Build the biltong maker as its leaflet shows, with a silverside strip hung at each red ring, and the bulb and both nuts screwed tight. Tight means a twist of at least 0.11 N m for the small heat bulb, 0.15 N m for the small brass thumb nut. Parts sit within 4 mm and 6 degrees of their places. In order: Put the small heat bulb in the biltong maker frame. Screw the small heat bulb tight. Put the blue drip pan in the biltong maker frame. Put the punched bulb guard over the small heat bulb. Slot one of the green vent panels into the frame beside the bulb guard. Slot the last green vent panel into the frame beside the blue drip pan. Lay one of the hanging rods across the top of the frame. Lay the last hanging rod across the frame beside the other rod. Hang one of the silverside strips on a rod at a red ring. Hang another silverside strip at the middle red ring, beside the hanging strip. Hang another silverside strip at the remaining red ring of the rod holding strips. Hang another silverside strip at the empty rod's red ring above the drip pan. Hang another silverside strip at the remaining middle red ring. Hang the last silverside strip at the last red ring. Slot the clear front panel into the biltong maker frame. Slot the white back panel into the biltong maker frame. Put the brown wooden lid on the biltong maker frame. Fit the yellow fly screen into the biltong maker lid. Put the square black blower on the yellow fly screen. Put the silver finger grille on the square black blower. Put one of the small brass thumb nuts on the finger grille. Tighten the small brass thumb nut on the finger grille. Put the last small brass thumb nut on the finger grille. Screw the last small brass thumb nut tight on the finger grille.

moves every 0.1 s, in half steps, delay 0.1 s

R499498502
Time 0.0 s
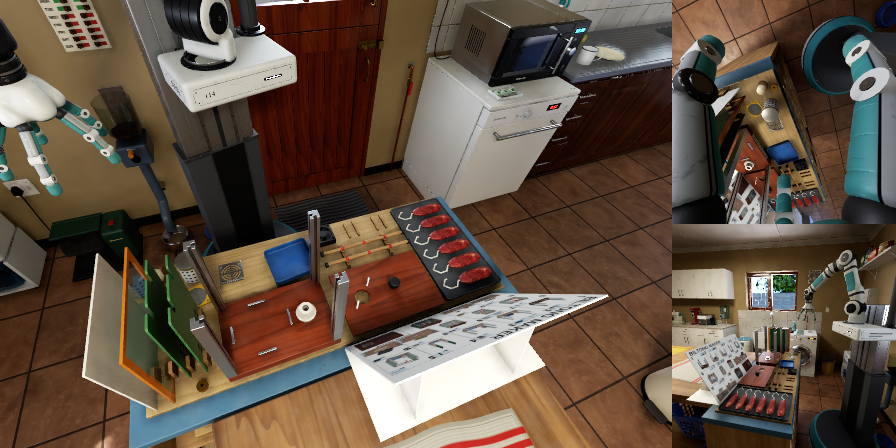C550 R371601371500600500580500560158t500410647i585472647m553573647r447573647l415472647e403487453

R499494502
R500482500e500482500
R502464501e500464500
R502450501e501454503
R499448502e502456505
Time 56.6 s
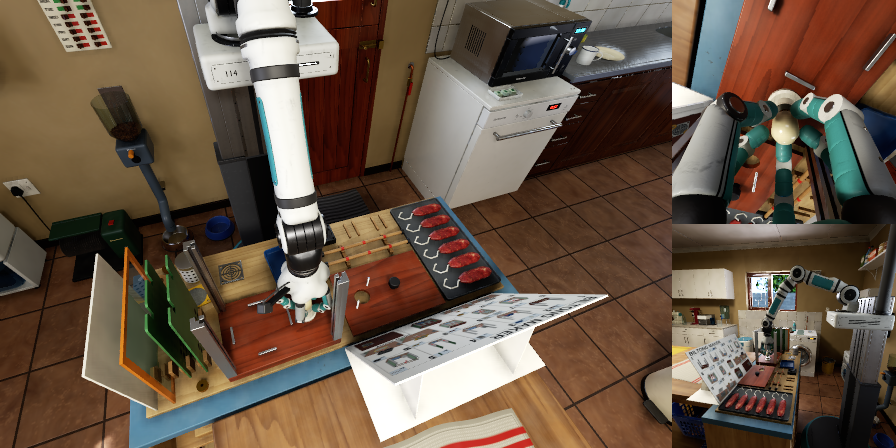C550 R485666332500600500502500600033t500476647i523493647m515520646r486519647l477492647e466518386

hold
hold
Rt500502500i497501500m499499501r501498500l502501500
Rt500505500i494502500m497497501r503496500l505502500
Rt500505500m497496500
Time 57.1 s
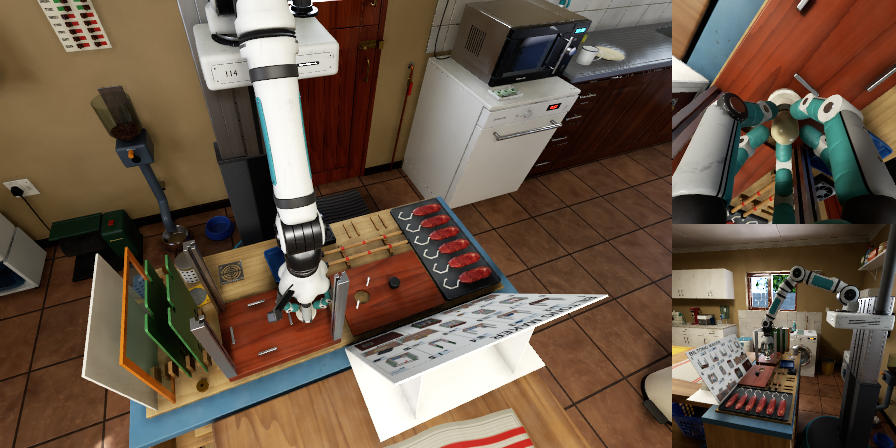C550 R485666332500600500485500599031t500477647i522493647m515520647r486518647l478493647e466518386

Rt500505500i494502500m496495500r504496500l506502500
Rt500501500i499500499m499499499r501500499l506502500
Rt500502499i495502497m497496498r503496498l504501498
Rt500506497i490503495m494492495r506492495l508502495
Ri489504495
R498498502500506500500
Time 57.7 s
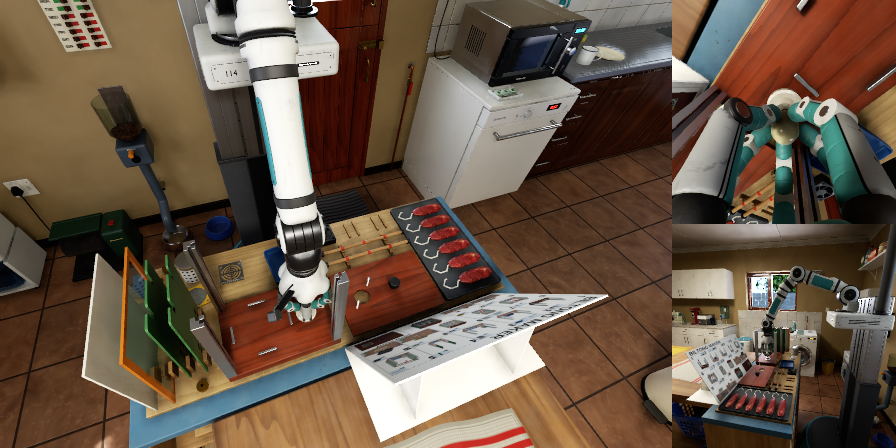C550 R485666332500600500485500599024t500481647i519494647m513517647r488516647l482494647e466518386

R498498502500540500500
R498498502500576500500
R498498502500592500500t500506497i490504495m494492495r506492495l508503495
R498498502500596500500t500507496i489504494m493491494r507491494l510503494
R498498502500596500500i488505493m493490494r507490494
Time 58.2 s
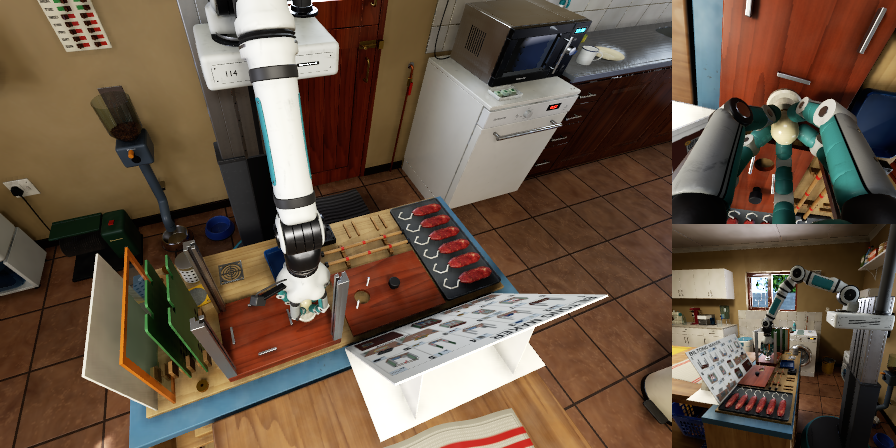C550 R484666332500600500538500592024t500481647i519494647m512517647r488516647l482494647e466518386

R500498502500596500500t500508496l511503494
R500498500500596500500
R500498500500596500500
R500498500500596500500
R500498502500596500500i488507493m491492494l510502495
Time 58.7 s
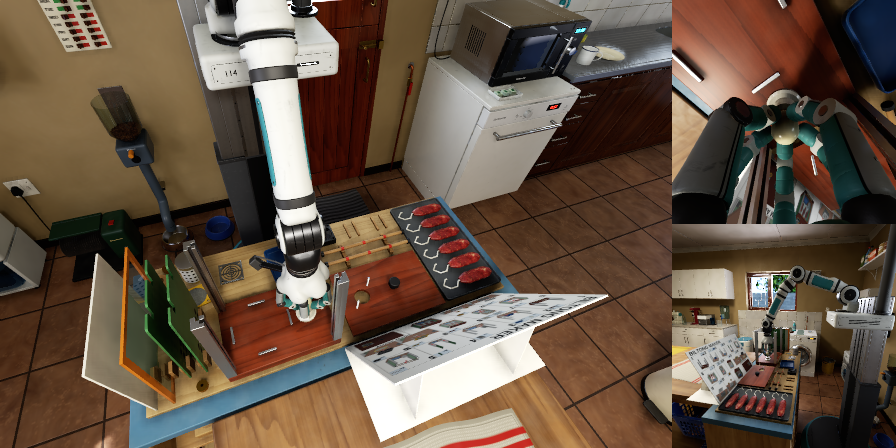C550 R484666332500600500596500529023t500481646i518492647m514515647r490517646l482495646e466518386

R500498502500596500500i488509494m489493494r504489495l510501495
R500496502500596500500i489510494r502488495l511499495
R500496500500598500500i490512494m487495495r501487495l512496495
R500498500498592500500i493515494m487497495r499485494l513492495
R500498500498558500500
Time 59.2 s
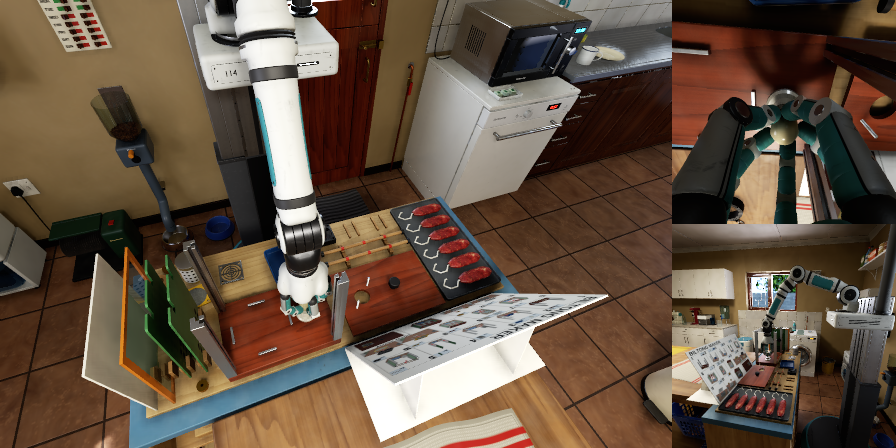C550 R484666332500600501583500445023t500481647i516489647m515513646r492518646l481499646e466518386

R500498498500522500500i493515494m486497495r500485494l513494495
hold
hold
R498498502500500500500r500485494l512502494
hold
hold
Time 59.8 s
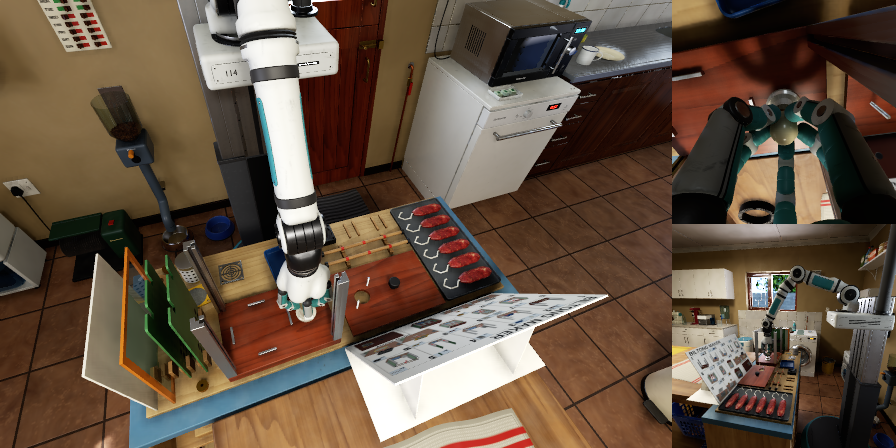C550 R484666333500600501573501432023t500481647i517492647m513515646r491518647l482491646e466518386

hold
R498498502500500500500
hold
Rt501508496l512503494
hold
Rt501508496i491508495m491495496r502486494l511504495
Rt500504498i496504498m495498498r501493498l505502498
Rt500499500i499498500m500501500r501500500l501500500
Ri500498500r499500500l500499500
Rm500501500r499500500l500500499
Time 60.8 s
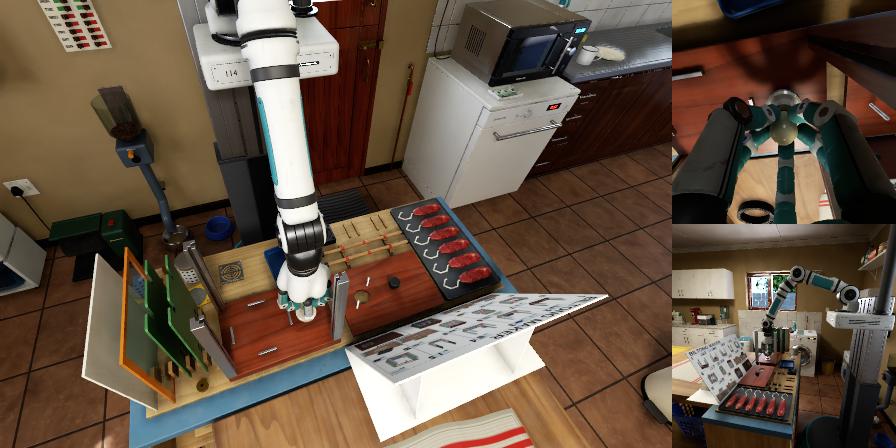C550 R484666333499600501574501432025t500480647i519494647m513516647r490519647l481492647e466518386

Rt500500499i500499499r499500499l499500499
Rt500499499i501499499m501501499r499501499l498500499
Rt500496500i503498500m502503500r497503500l496499500
Ri503498500m502504500r497503500l497499500
Ri503499500m501502500r498501500l498500500
Ri502500500m500501500r499499500
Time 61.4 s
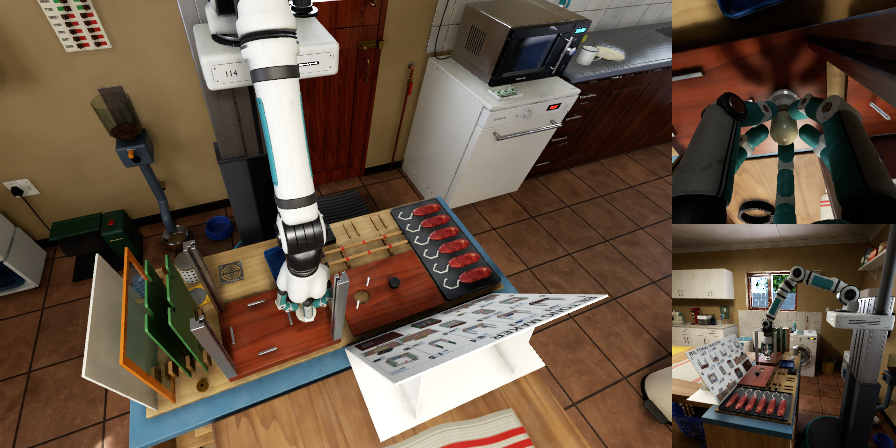C550 R484666333499600501573501432034t500476647i522491647m515519646r487522647l477491646e466518386

Rm499500500l500501500
Rr499499500l500501500
Ri500501500l500501500
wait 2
R498486500498502500500t500499500i502500500m501502500r499501500l498500500
R498474498
R498464498500502498500t500499500
R498462500
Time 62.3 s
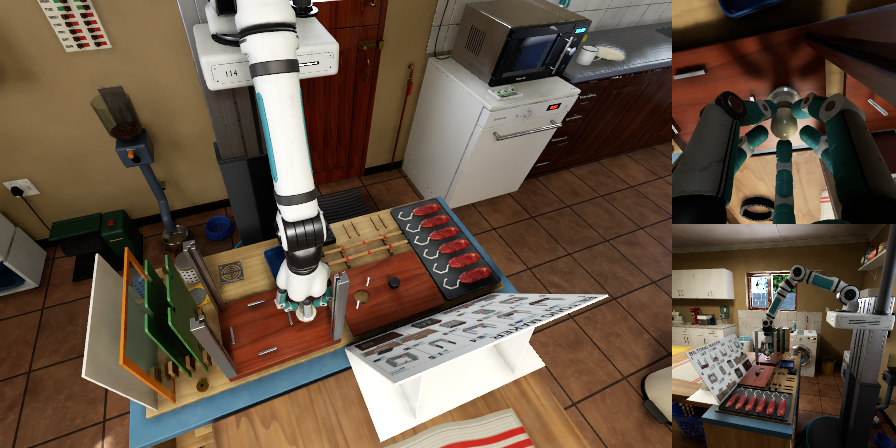C550 R484663332499600500573500432035t500475647i524492647m515521646r485521647l476492646e466516387

R498472500
hold
hold
hold
R469484507t500497500i503499500m502502500r498502500l497499500
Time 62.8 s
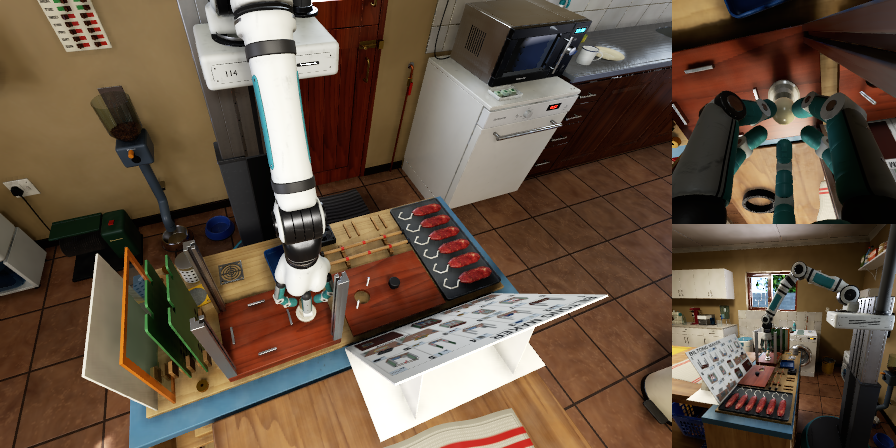C550 R485658332500600500572500431036t500474647i525492647m516521646r485521647l475492646e465513388

R438474517t500493500i506498500m504505500r496505500l494498500
R421482541t500490500i509497500m505507500r494507500l491497500
R424500568t500493500m504506500
R432514585500498500500r497504500
R445524594
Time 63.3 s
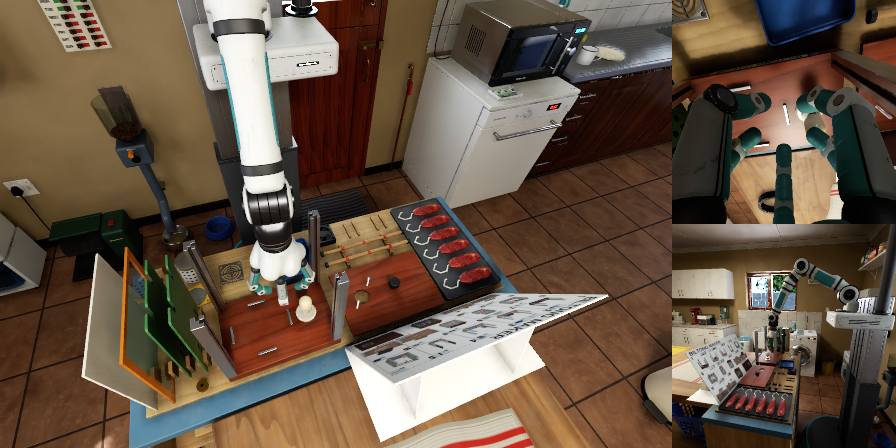C550 R470656340500600500572500431053t500465647i533490647m520527646r480527647l467489646e458505390

R471532599500494502500
R497532598500490502500
R525528583500486500500
R543524563500484500500
R541516543500486500500
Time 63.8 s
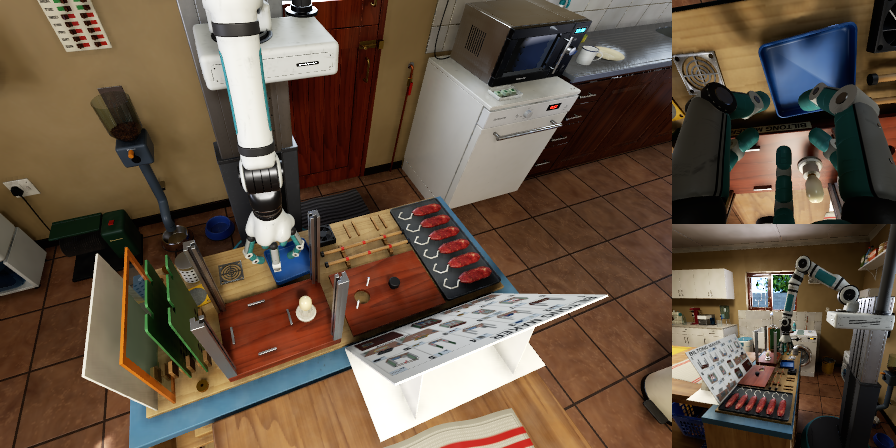C550 R466663364500600500577500437056t500464647i534489647m521529646r479529647l466489646e458503392

R529510527500490500500
R512504515
hold
hold
hold
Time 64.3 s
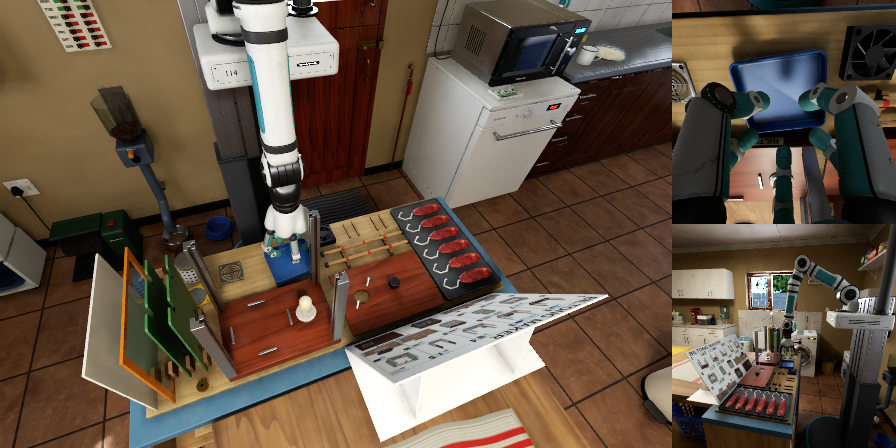C550 R473666371500600500582500443056t500464647i534489647m521529646r479529647l466489646e465504393

R498496502500498500500t500497500i503499500m502503500r498502500l497499500
R498492502t500493500i506498500m504506500r496505500l494498500
R498490504500496500500t500490500i509497500m506508500r495508500l491497500
R496488504500496498500t500489500i510496500m506509500r494509500l490497500
R496488504500496498500t500489500i511496500m507509500r493509500l489497500
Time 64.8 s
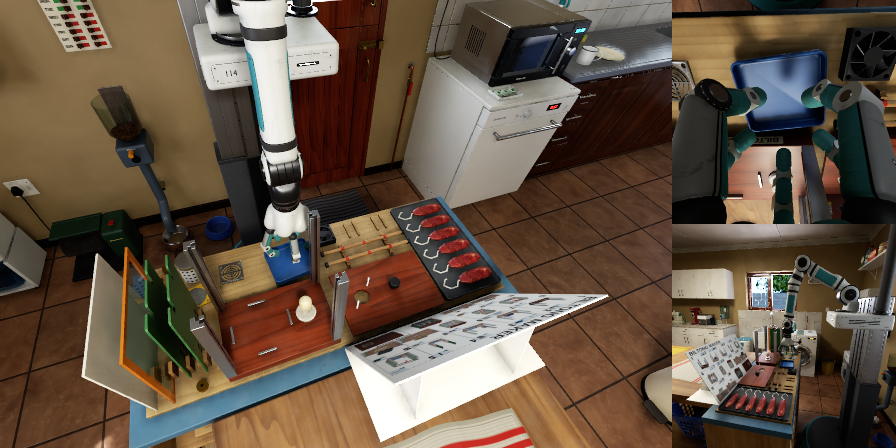C550 R472665371500600500583500444068t500458647i540488647m525534647r475533647l460487646e465503394

R496488502500496500500t500489500i511496500m507509500r493509500l489497500
R496488504500494500500t500489500i511496500m507509500r493510500l489496500
R495488506500494500500t500489500i511496500m507509500r493510500l489496500
R495488506500496500500t500489500i511496500m507510500r493510500l489496500
R496488504500496500500t500489500i511497500m507510500r493509500l489496500
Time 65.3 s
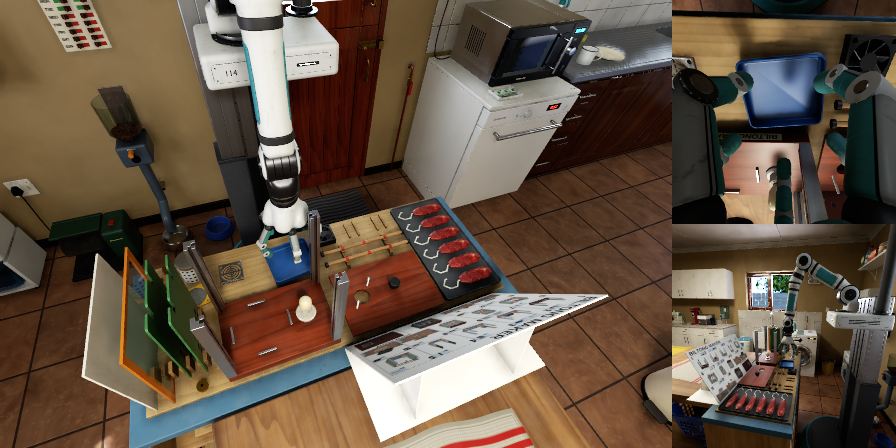C550 R472662372500600500585500448103t500440647i556482647m535547647r465548647l444482647e464501395

R496490502500496500500t500489500i511497500m507510500r493509500l489496500
R498490502500496500500t500492500i509497500m505508500r495508500l491497500
R498490504500496500500
R496490504i503499499
R496492504500498500500r499501499
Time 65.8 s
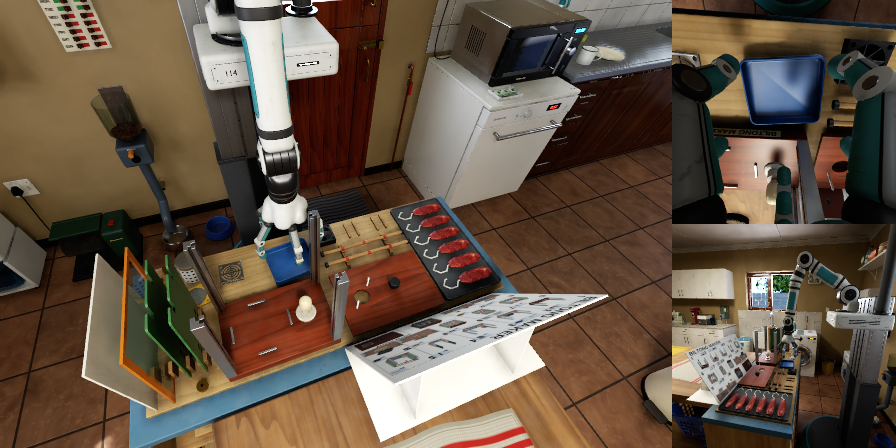C550 R471660372500600500587500451133t500426647i571477647m544561647r456560647l430477647e463498397

R496492504500498500500
R498492504500496500500
R498492504
R498494502
R496494502500498500500
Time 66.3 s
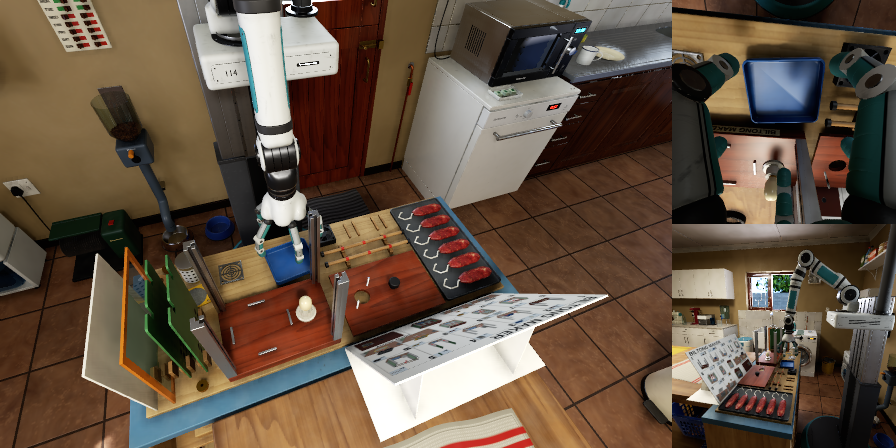C550 R471658373500600500588500453135t500425647i572477646m544561647r456561646l429477647e463497398

hold
R498496502500498498500
R498496502
R498494502500498500500
hold
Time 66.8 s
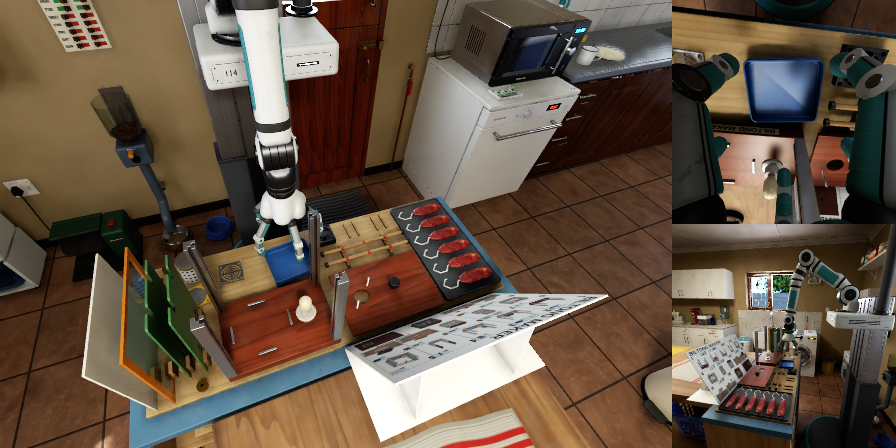C550 R471657373500600500589500454135t500425647i572477646m544561647r456561646l429477647e462496398

R498498502
hold
hold
R498544502
R498588502
R498600502
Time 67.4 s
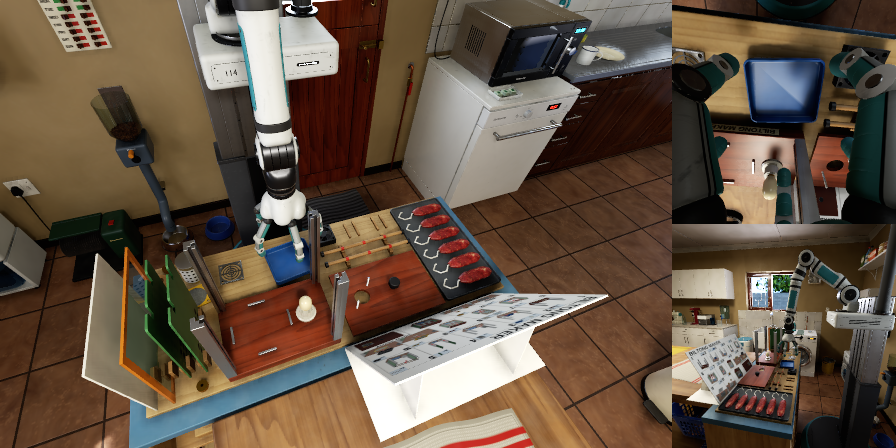C550 R471660373500600500589500455135t500425647i572477646m544561647r456561646l429477647e463499396

R498586500
R496564504
R496542504
R498518502
hold
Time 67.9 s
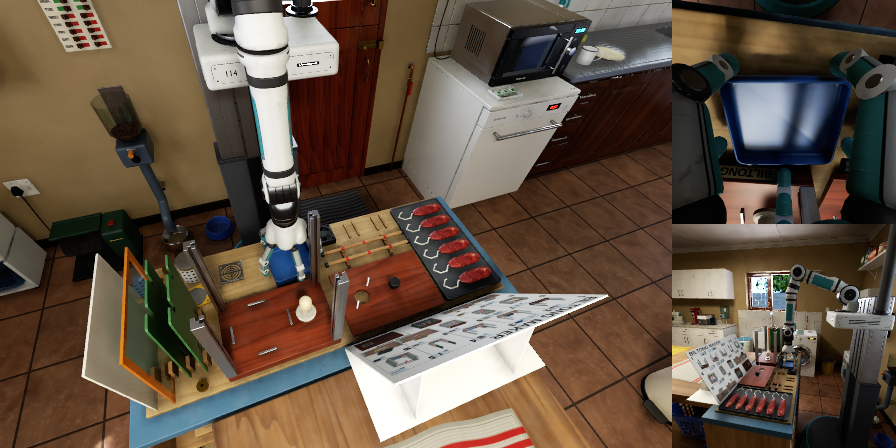C550 R471681373500600500589500455135t500425647i572477646m544561647r456561646l429477647e466517386

hold
hold
R498500502
Rt500504499i496501500m499498499r502497500l503501499
Rt500507499i493502500m497495499r504494500l506502499
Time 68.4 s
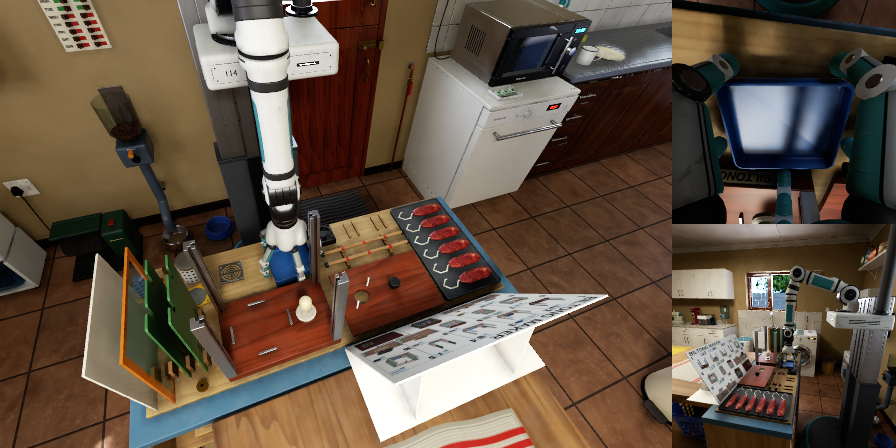C550 R471682373500600500589500455135t500425647i572477646m544561647r456561646l429477647e466518386

Rt500509500i490503500m495492500r506491500l508503500
Rt500509500i490504500m494492500r507491500l509503500
Rt500497500i490504500m499499500r507491500l501501500
Rt500499501i495502501m495494501r504495501l508503501
Rt500504501i489504501m491488501r507490501l514505501
Rt500510501i483506500m488484500r511485500l519507500
R498492502l519507500
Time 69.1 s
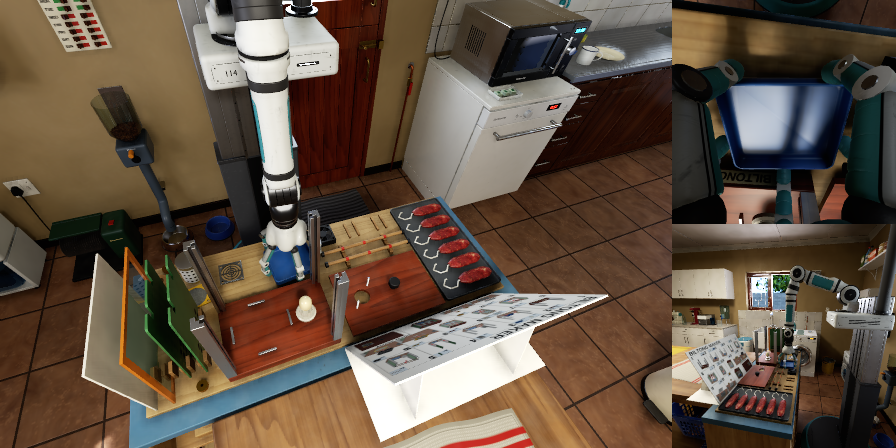C550 R471682373500600500589500455121t500431647i563478647m541556646r460554647l435478646e466518386

R498482502
R498470500i484508500
R498460502
R498456502
R498460502i484508499
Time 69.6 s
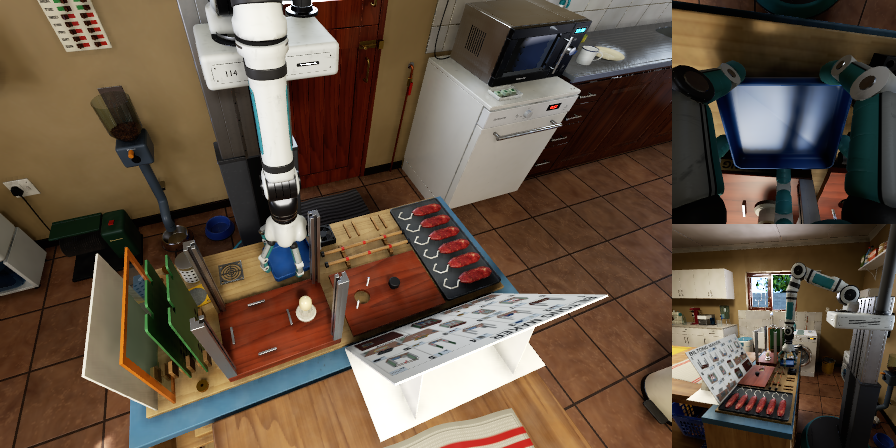C550 R471675373500600500589500455119t500432647i562478647m541555646r461553647l435478646e465511389

R498472500
R498486500
hold
hold
R481476486500504502500
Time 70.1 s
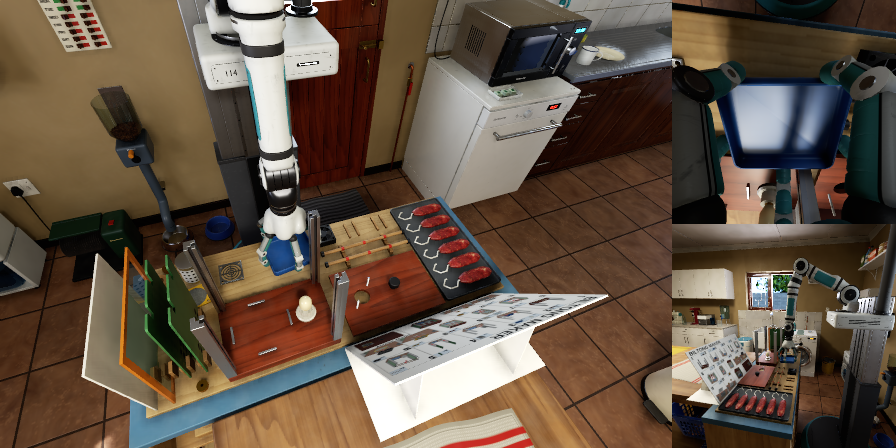C550 R471670373500600500589500455119t500432647i562478647m541555646r460553647l435478646e464508391

R463452468500510502500
R451438448500514502500
R449438434500514502500
R461450415500510502500m487486500l519508500
R477470401500508502500
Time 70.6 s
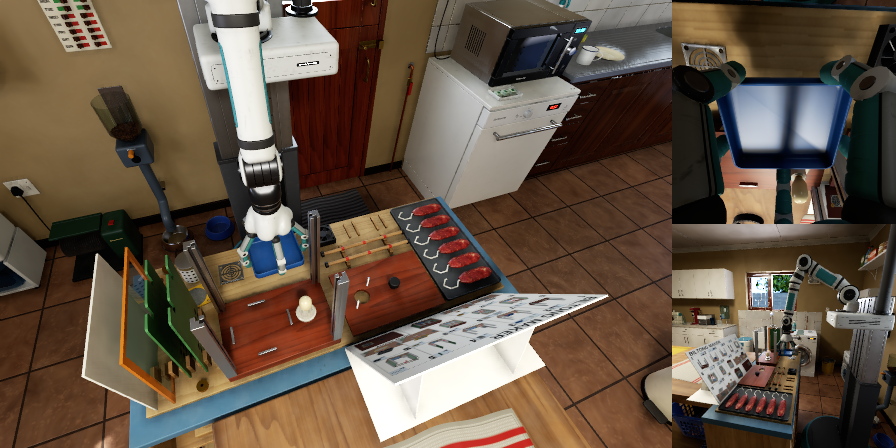C550 R462659363499600500585501447119t500432647i562478647m541555646r460553647l435478646e456500394

R494490393
R502502390498502498500
R506510392
R503516400
R500538432r512486500l518509500
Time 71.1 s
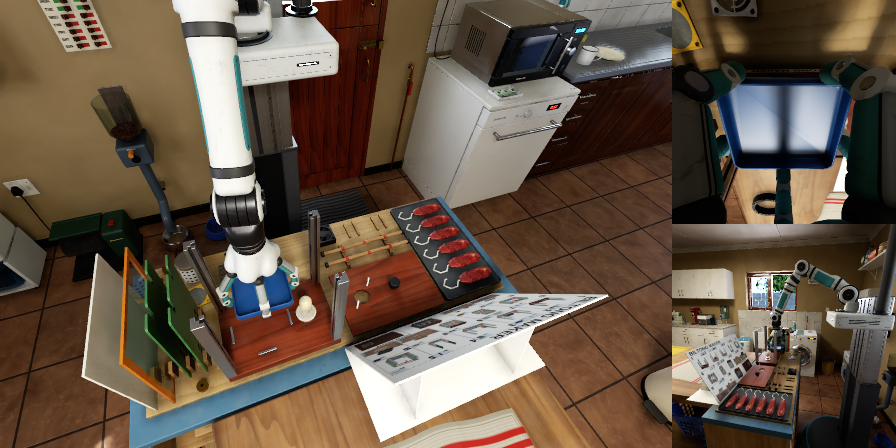C550 R460657334499600500583501444119t500432647i562478647m540555646r460553647l435478646e452508388

R496556467
R493554493i485509500
R494538503t500507500
R495518506i485509499
hold
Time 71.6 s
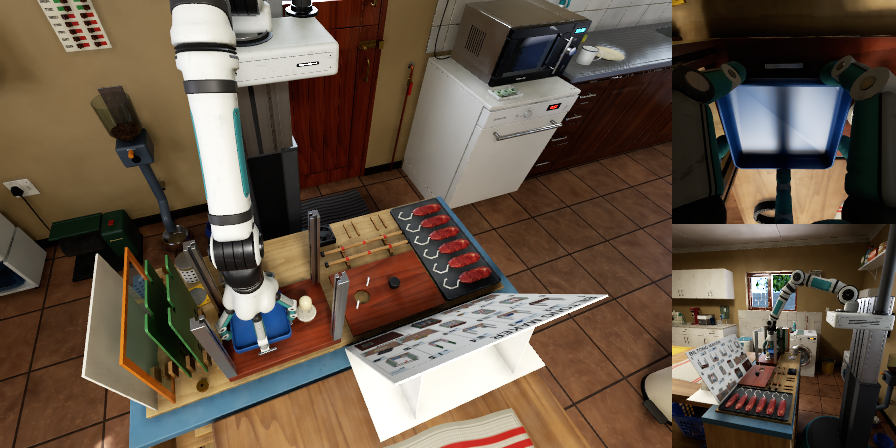C550 R459669325499600500583501444119t500433647i562479647m540556646r460554647l435478647e452521381

R500498502
R500498502498500500500
hold
hold
hold
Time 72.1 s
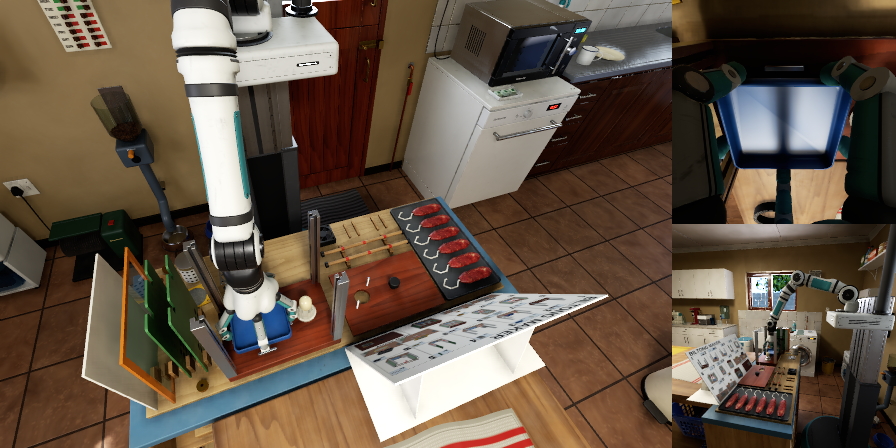C550 R459669325499600499583500444119t500433647i562479647m540556646r460554647l435478647e452521381

hold
R500498502
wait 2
R500498504
hold
R500498502
R498500502500498498500
R498506502
R496510502
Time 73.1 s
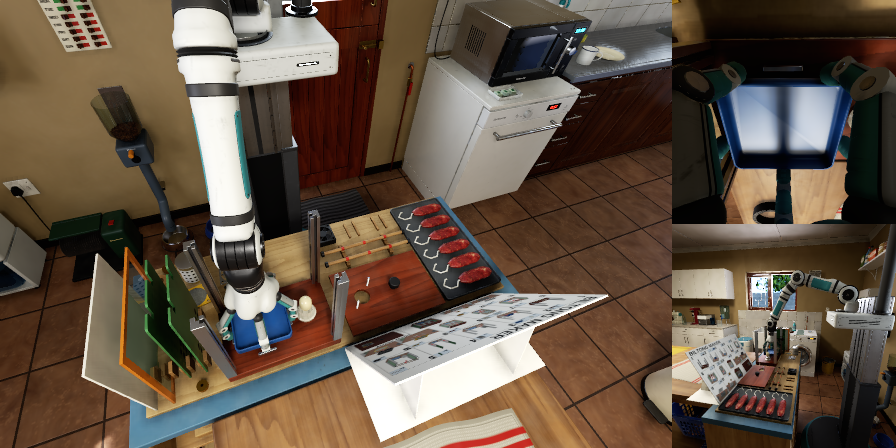C550 R460670325500600499583500445119t500433647i562479647m540556646r460554647l435478647e452521381

R498510502
R498508502
R500508502
R500508502
R500510502
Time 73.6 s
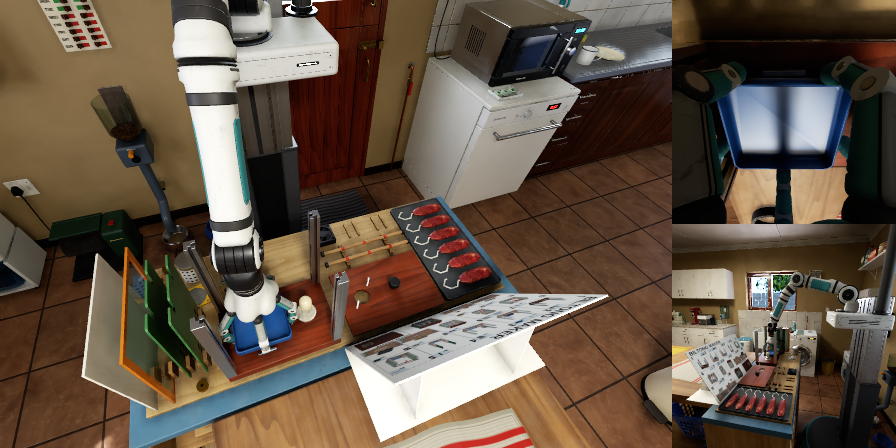C550 R459673325500600499583500445119t500433647i562479647m540556646r460554647l435478647e452524380

R498510502
R498506502
R500498502
Rt499506500i486508500r513486499l518509500
hold
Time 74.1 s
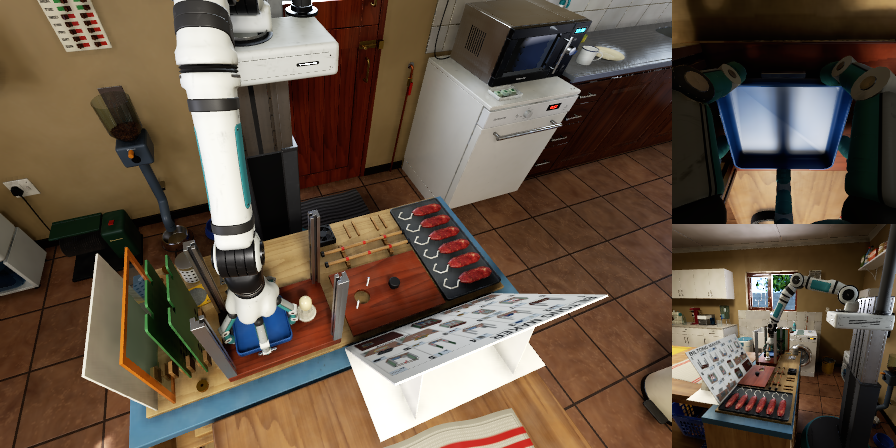C550 R460674325500600500583500445119t500433647i562479647m540556646r460554647l435478647e452526380

R498498502
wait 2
Rt500505500i488507500m489488500r510488500l516508500
R498498502498500500500t500502500i495503500m495495500r504495500l506503500
Rt500499500i501500500m500501500r500501500l499500500
hold
Rt500499500i501500500m500500501r500501500
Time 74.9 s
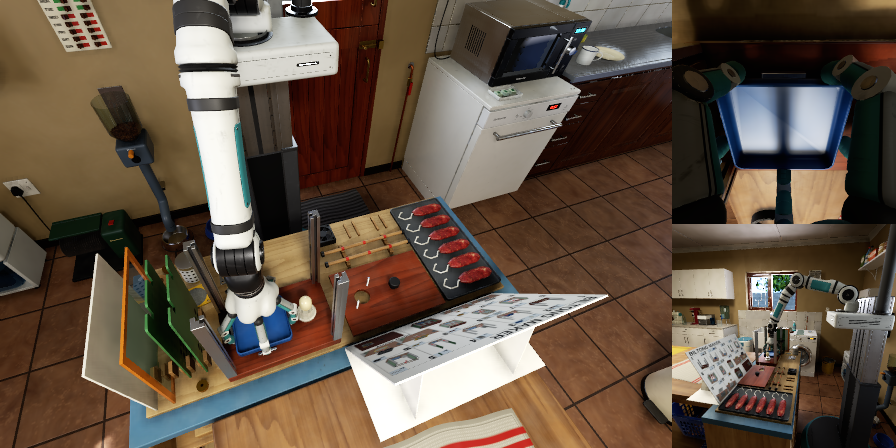C550 R459674325500600499583499445123t500432647i564478647m541557646r459556647l433478646e452525380

Rt500499500i501500500m501500500l499500500
Rt500497500i502499500m501501500r499501500l498499500
Rt500495500i507498500m503504500r497504500l495498500
Ri506499500m502503500l496499500
Rl499500500
Rm499500500
R500490502
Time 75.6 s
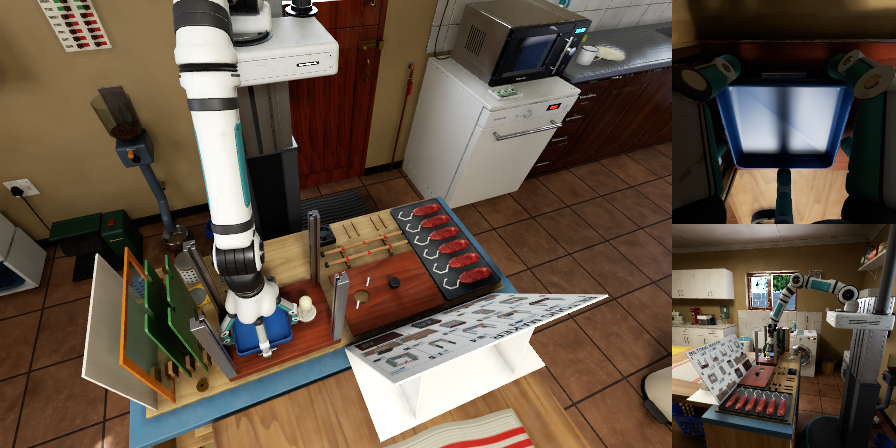C550 R459674325500600499583499445132t500427647i570477647m544561647r457560647l429477647e452525380

R500480502
R500468502m500499500
R498460502
R498452502
R498452502
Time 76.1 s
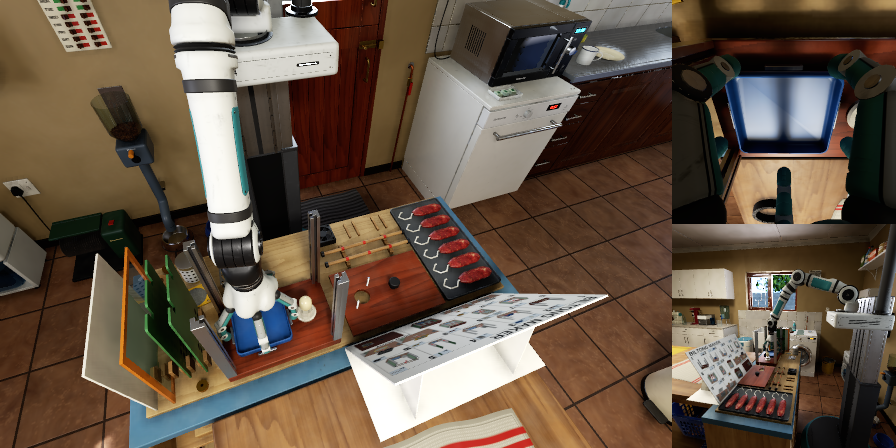C550 R459667325500600498583499445132t500426647i570477647m544560647r456560647l430477647e452520382

R500468502
hold
hold
R498498500
hold
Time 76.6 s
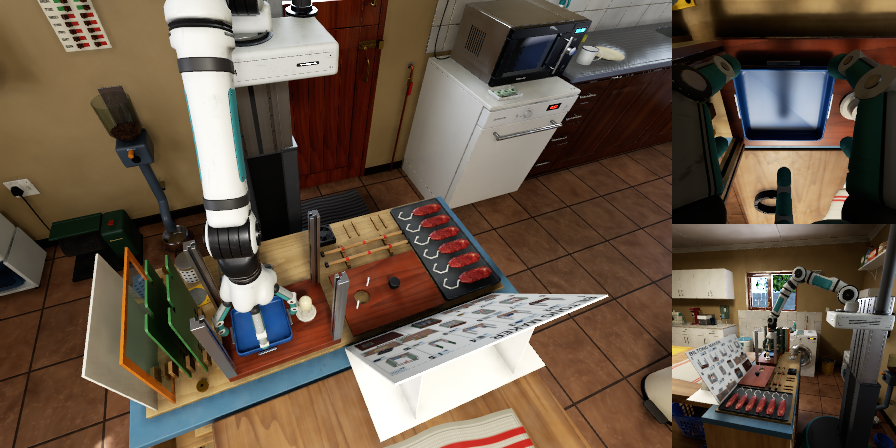C550 R460662325500600499583499445132t500426647i570477647m544560647r456560647l430477647e451515384

hold
R507468509t500502499i498501500m498498500r502498500l503501500
R514438520500502500500t500505499i494502500m496495500r504495500l506502500
R513430546t500508500i491503500m494492500r505492500l509503500
R504446575t500510500i490503500m494491500r506491500l510503500
R493472594i490503500m494491500r506491500l511504500
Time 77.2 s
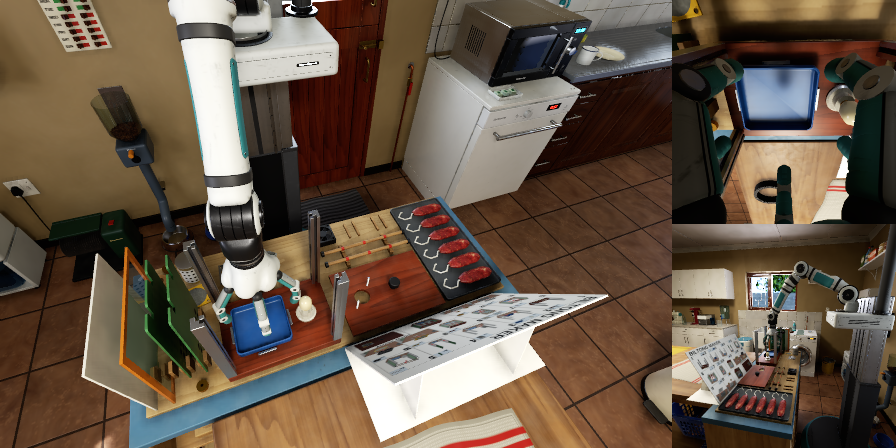C550 R462652329500600498583499444121t500431647i565479647m540555646r460556647l435479646e452506389

R484494605502500500500t500505500i489503500m494491500r507491500l511504500
R472506606t500505500i489504500m493491500r507491500l511504500
R459508598502500500500t500506500i489504500m493491500r507491500l511503500
R435508579502500500500t500507500i489504500m493491500r507491500l510503500
R411508556t500508500i495501500m497496500r503496500l505501500
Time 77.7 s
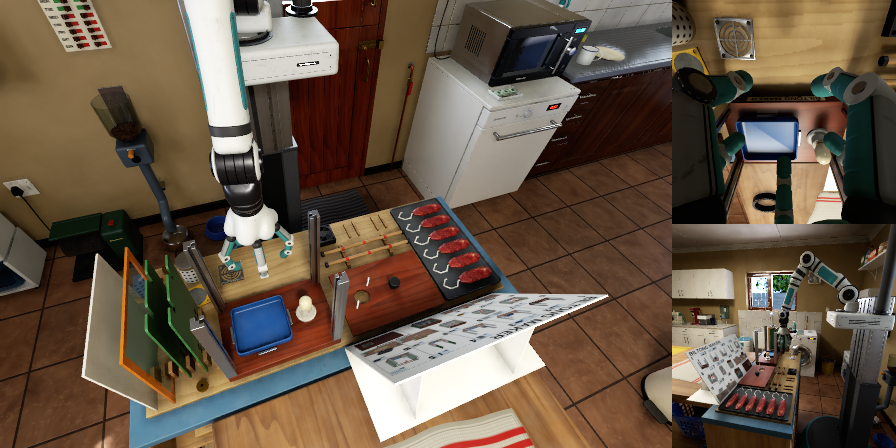C550 R456650355500600499583500444092t500442647i549484647m530542647r470542647l451484647e450494397

R396508529502502500500t500510500i496501500m497496500r503496500l504501500
R390508508t500501500m499498500r501498500l502501500
R388506495t500503499i492503498m495493498r505493498l508503498
R392504492t500502500i499500500m500499500r500499500l501500500
R404504493500502500500t500505500i501500500
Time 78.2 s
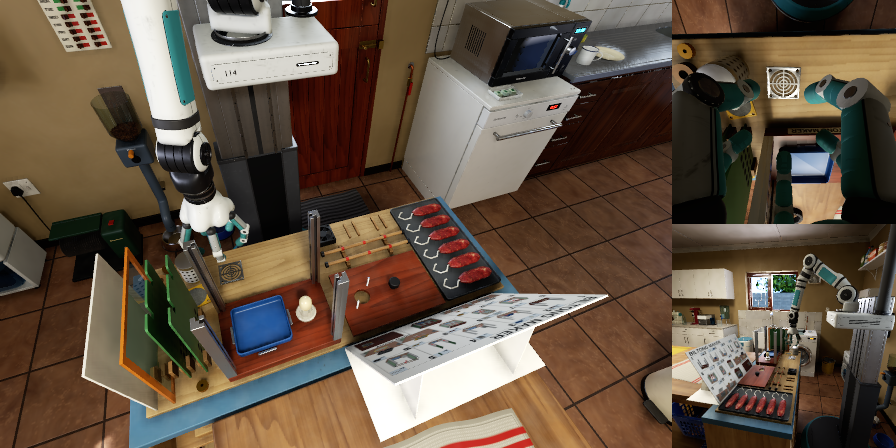C550 R430652362500600500582500443075t500451646i541487646m525535646r475535646l459487646e433494397

R420504493t500501500i501500500m501501500r499501500l499500500
R440502495t500504499i494502499m496495499r504495499l506502499
R460500498t500502500i501500500m500501500r500501500l499500500
R480500500
hold
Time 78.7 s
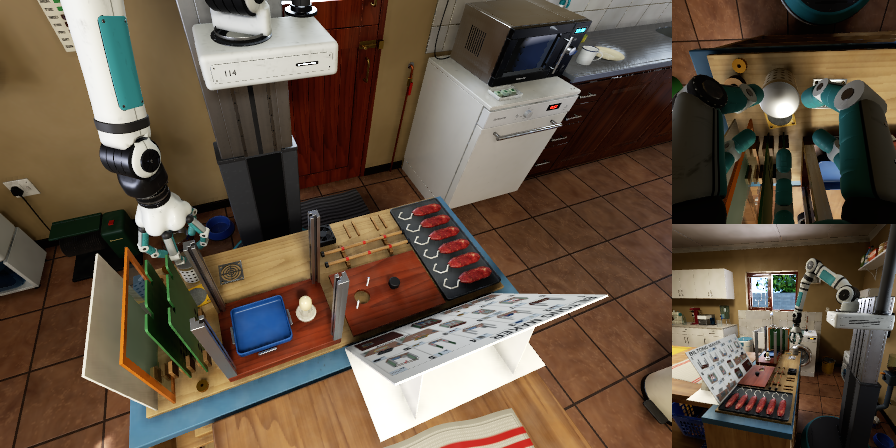C550 R411653360501600500582500443067t500456646i538488646m524532646r476532646l462488646e421496397

R500498502
hold
R500502504
R500532504
R500562502500502500500
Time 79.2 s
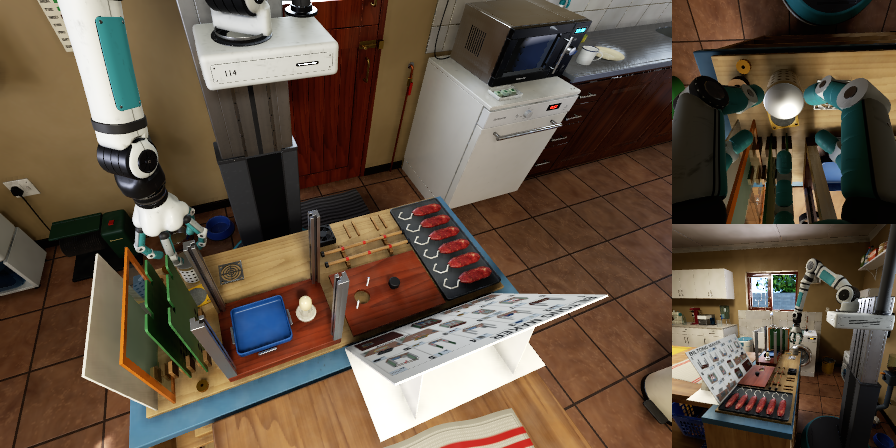C550 R410654360500600500582500443071t500456646i542487646m525535646r475535646l459487646e421497397

R500568502
R500556502
R500540504
R500528504
R500514504
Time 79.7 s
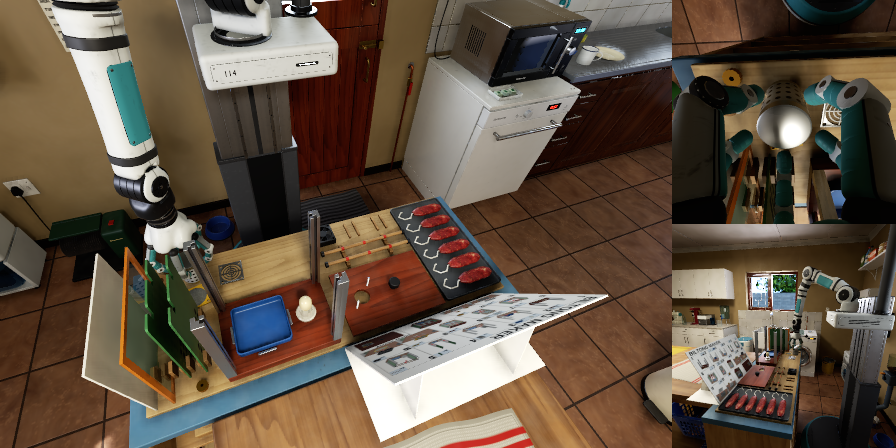C550 R410669360500600500581500442071t500456646i542487646m525535646r475535646l459487646e418509389

hold
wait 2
Rt500503500i497501500m499498500r501498500l503501500
Rt500507500i494502500m496495500r504495500l506502500
Rt500509500i491503500m495492500r505492500l509503500
Rt500510500i490503500m494491500r506491500l510503500
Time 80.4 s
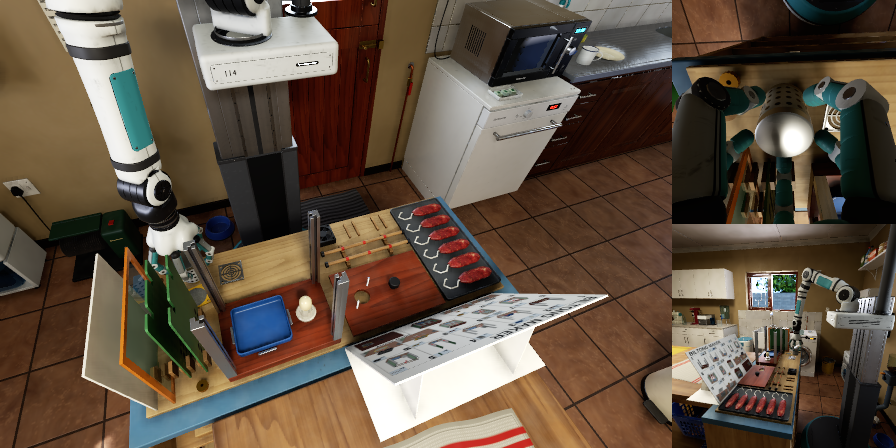C550 R410671360500600500581500442066t500459646i539487646m524533646r476534646l461487646e418510388

Rt500505500i495501500m497496500r503496500l504501500
Rt500502499i496501499m497497499r503497499l504501499
Rt500506497i492503496m494492496r506492496l509503496
Rt500510496i487504494m491489494r509488494l513505494
R500492502i488504495
R500482502m492490495r508490495
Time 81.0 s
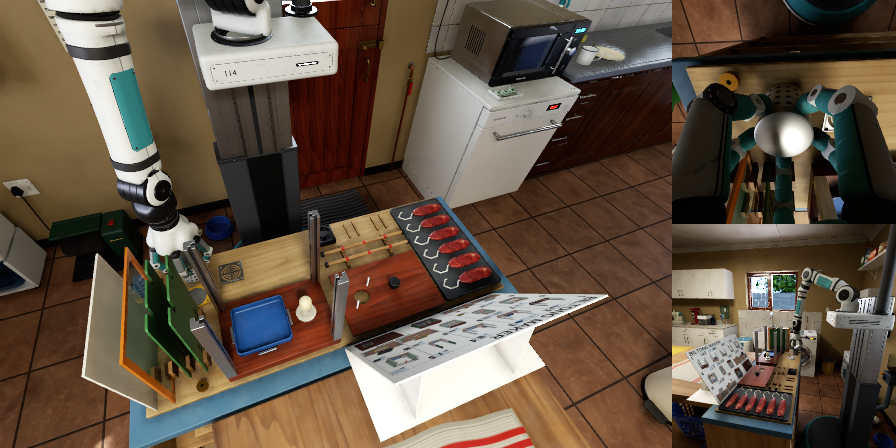C550 R410671360500600500581500442051t500467646i531490645m520527646r480527646l469490646e418510388

R500470502t500508497
R502460502
R502456502
R500460502
R500472502
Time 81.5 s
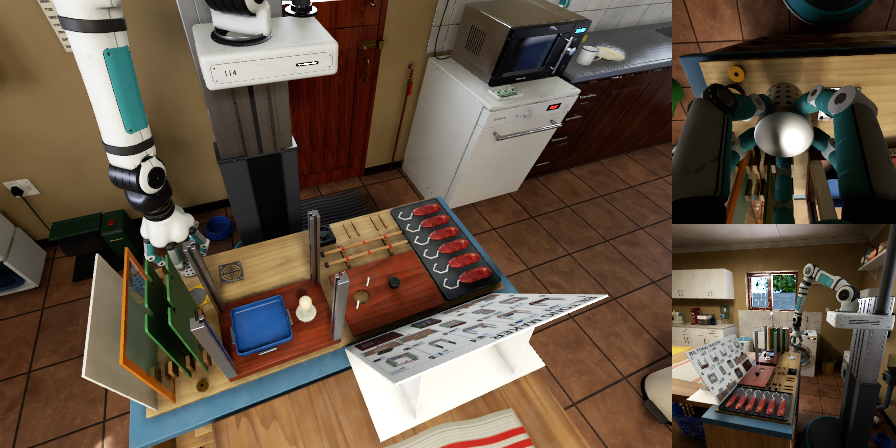C550 R410662360500600500582500442051t500467646i531490645m520527646r480527646l469490646e419504392

R500486502
hold
hold
R528490501500494500500
R559480499500490500500
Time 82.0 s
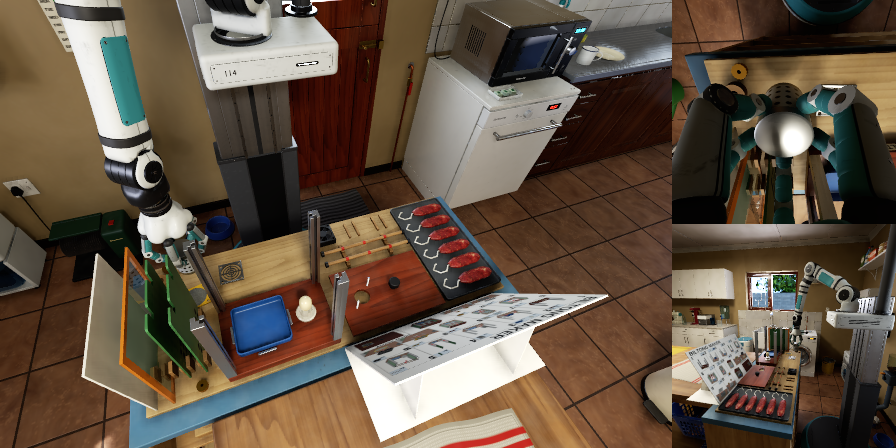C550 R412659360500600500582500443051t500467646i531490645m520527646r480527646l469490646e421501394

R585472497500486502500
R597468497500484500500
R601466495500482500500
R601468493500482500500
R598470485500476500500
